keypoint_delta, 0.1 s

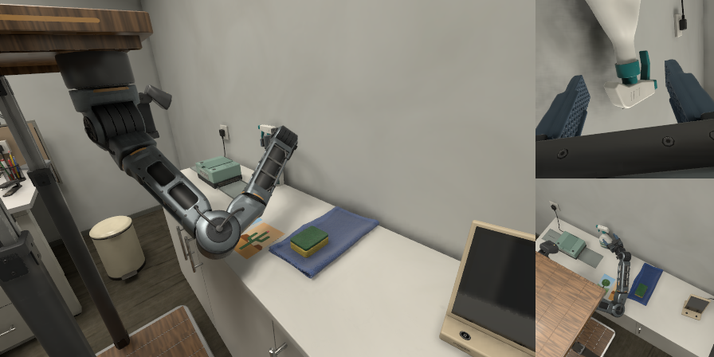R 0 252 971, -16 25 95, -99 1 -16, 78. Camera 471, -3 39 92, 100 9 0

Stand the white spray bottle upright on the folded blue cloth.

R492514524473489498534489510
